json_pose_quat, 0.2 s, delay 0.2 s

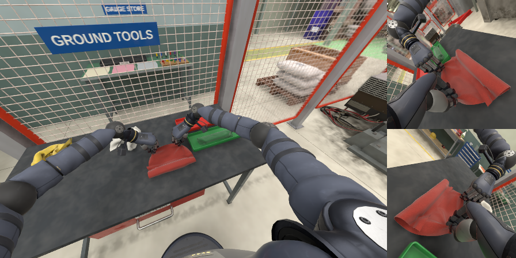R 592 -69 903, 7 3 -100, -21 98 2, 0, tips 12 51 120, 21 55 126, 3 57 127, -12 48 122, -28 50 109. L 578 86 904, 7 -1 -100, -3 100 -1, 0, tips 16 -40 125, 22 -52 126, 6 -49 126, -12 -47 122, -28 -49 109. Base. Head -15 45. Camera 129 -21 1479, 68 -18 -71, -26 -97 0
{"right": {"position": [0.592, -0.069, 0.903], "rotation": [0.035, -0.105, 0.994, 0.013], "gripper": 0.000, "thumb": [0.012, 0.051, 0.120], "index": [0.021, 0.055, 0.126], "middle": [0.003, 0.057, 0.127], "ring": [-0.012, 0.048, 0.122], "little": [-0.028, 0.050, 0.109]}, "left": {"position": [0.578, 0.086, 0.904], "rotation": [0.037, -0.017, 0.999, -0.006], "gripper": 0.000, "thumb": [0.016, -0.040, 0.125], "index": [0.022, -0.052, 0.126], "middle": [0.006, -0.049, 0.126], "ring": [-0.012, -0.047, 0.122], "little": [-0.028, -0.049, 0.109]}, "base": [0.000, 0.000, 0.000], "head": [-0.260, 0.786]}

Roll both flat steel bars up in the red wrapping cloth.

{"right": {"position": [0.588, -0.070, 0.912], "rotation": [0.042, -0.105, 0.993, 0.014], "thumb": [0.019, 0.072, 0.108], "index": [0.019, 0.036, 0.117], "middle": [0.005, 0.045, 0.120]}, "left": {"position": [0.574, 0.086, 0.913], "rotation": [0.042, -0.017, 0.999, -0.009], "thumb": [0.020, -0.078, 0.105], "index": [0.019, -0.031, 0.116], "middle": [0.005, -0.037, 0.119]}, "head": [-0.259, 0.787]}
